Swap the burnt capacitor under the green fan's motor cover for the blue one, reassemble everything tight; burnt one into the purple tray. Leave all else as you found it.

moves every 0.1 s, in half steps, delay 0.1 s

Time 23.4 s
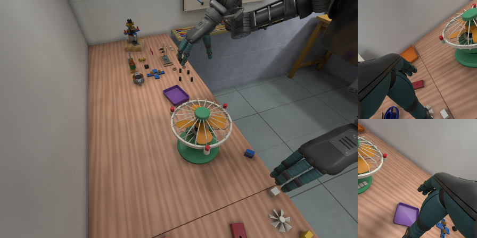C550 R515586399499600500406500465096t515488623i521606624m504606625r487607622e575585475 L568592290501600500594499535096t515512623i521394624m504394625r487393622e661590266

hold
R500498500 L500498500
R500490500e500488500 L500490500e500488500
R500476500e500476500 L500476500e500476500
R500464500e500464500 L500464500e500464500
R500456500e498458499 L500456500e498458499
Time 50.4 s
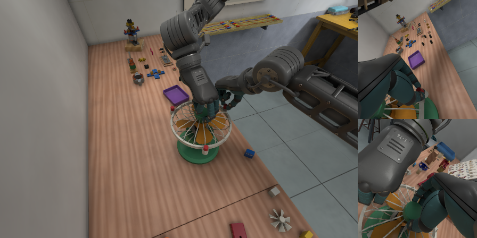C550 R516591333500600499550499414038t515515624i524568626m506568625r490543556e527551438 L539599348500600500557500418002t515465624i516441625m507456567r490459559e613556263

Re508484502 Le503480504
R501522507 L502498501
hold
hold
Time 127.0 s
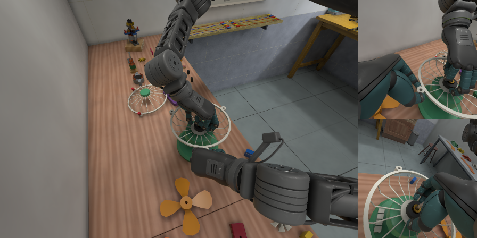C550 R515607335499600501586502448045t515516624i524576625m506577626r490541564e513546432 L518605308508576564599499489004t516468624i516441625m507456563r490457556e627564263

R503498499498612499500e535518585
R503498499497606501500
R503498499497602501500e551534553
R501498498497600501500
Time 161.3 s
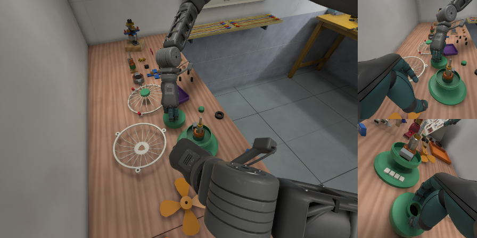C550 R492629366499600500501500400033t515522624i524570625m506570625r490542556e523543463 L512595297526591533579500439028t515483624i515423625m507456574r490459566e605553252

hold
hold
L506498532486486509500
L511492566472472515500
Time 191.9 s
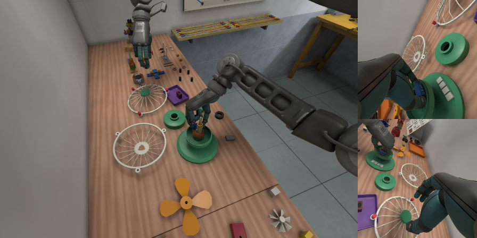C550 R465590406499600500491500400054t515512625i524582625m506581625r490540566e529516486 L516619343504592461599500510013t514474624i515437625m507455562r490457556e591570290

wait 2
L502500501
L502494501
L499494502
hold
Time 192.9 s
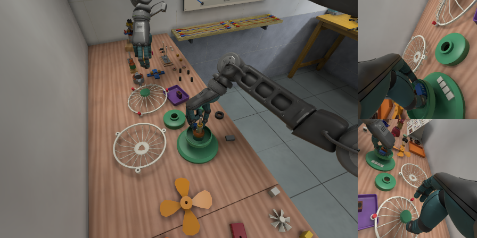C550 R465590406499600500491500400054t515512625i524582625m506581625r490540566e529516486 L516618343505592461599499510013t516474624i516436625m507455562r490457556e591570289

L499512502
L499512502
hold
hold
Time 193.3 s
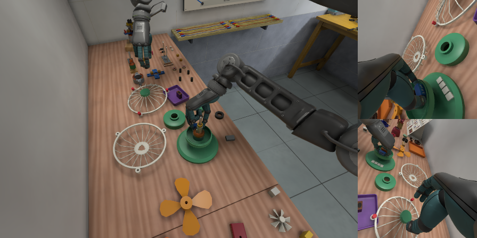C550 R465591406499600500491500400054t515512625i524582625m506581625r490540566e529516486 L516619343504592461599500510013t515474624i515436625m507455562r490457556e591570290

L500506500t503487497i502512497
L500502500t501500500i500500501
L500500500t500502500i500498500
L500500500t500504500i500496500e496498495
L500490500t500509500i500489499m500500502r500501502e494496495
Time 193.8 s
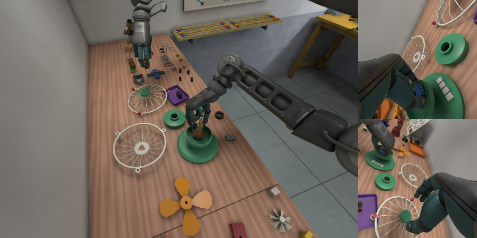C550 R465591407499600500491500400054t515512625i524582625m506581625r490540566e529516487 L516619343505592461599499510017t514476624i515434626m507455562r490457556e591570290

L503476499t500510500i500488499m500501507r500501505e495496493
L509462500t500505500i500492500m500501509r500501505
L524456501i500498500m500501507r500501505
L580466515t501498500m500500505r500501505
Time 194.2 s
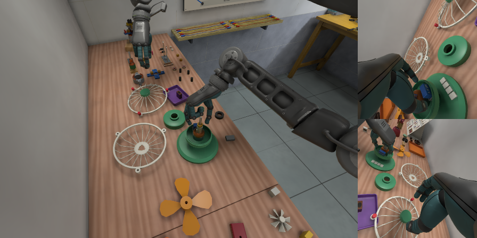C550 R465590406499600500491500400054t515512625i524582625m506581625r490540566e529516487 L518612343504592461599500510029t514484624i515423625m507457571r490458561e590569288

L631488525500502500500m500500503r500501504e560516484
L627514507r500501503
L583534478
L563558474
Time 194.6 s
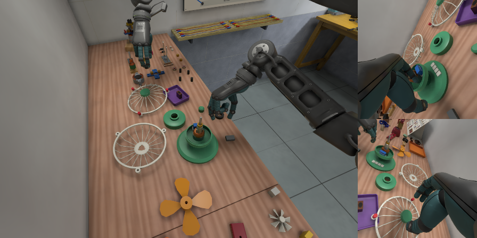C550 R466591407499600500491500400054t515512625i524582625m506581625r490540566e529516486 L539612345504592461600500509028t515483624i515424625m507457573r490460565e600571285

L571574489m500500501
L570572500501502498500
L552556500e527502491
L526532498
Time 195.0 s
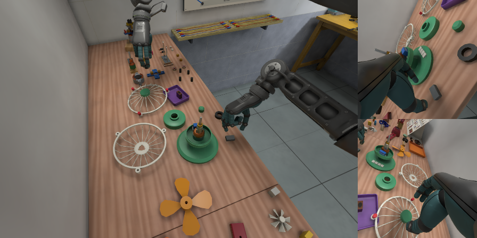C550 R465591407499600500491500400054t515512625i524582625m506581625r490540566e529516486 L553626343504592461600499508027t515483624i515424625m507457574r490460566e612572280

hold
hold
hold
L485510499500498500500
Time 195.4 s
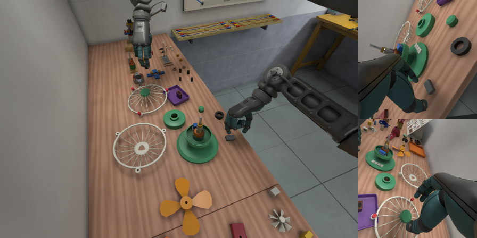C550 R465590406499600500491500400054t515512625i524582625m506581625r490540566e529516487 L554628343504592461600499508027t515483624i515424625m507457574r490460566e612572279

L472522497
L477530497500498500500
L490530497
L498530499
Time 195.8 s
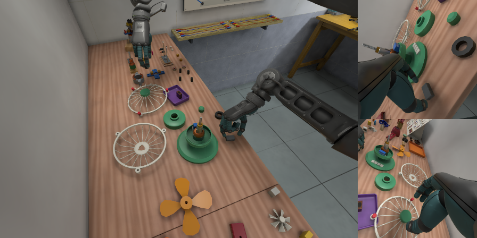C550 R465590406499600500491500400054t515512625i524582625m506581625r490540566e529516487 L550633342505592461600499510027t515483624i515424625m507457574r490460566e611572281

L500526500
L500516500500500500500
hold
hold
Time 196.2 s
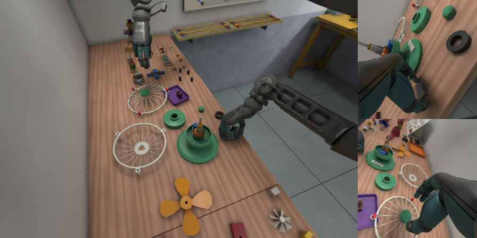C550 R465590406499600500491500400054t515512625i524582625m506581625r490540566e529516487 L550637342505592461600499510027t515483624i515424625m507457574r490460566e611573282

hold
Lt500495500i500505500
L500500500
hold
Lt500496500i500504500
Li500504500
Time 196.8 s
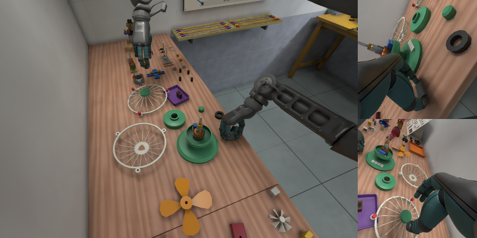C550 R465590406499600500491500400054t515512625i524582625m506581625r490540566e529516487 L550637342505592461600499510021t515478624i515428625m507457574r490460566e611573282

Lt500497500i500504500
Lt500501500i500501500
Lt500494499i501506499m500500499r500500499
Lt501487497i502513497m500500497r500500497
Lt501481495i502518495
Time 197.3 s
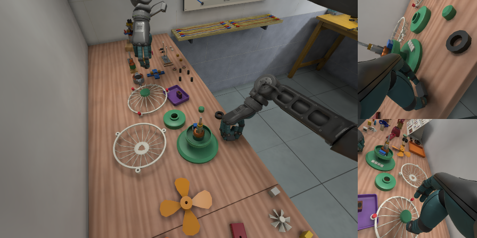C550 R465590406499600500491500400054t515512625i524582625m506581625r490540566e529516487 L550637342505592461600499510017t515476624i515431625m507457574r490460565e611573282

L500494500m500500497r500500497
L500480500t501482496i502518495m500500497r500500497
L496464500m500500497
L490450502m500500497r500500497e486494493
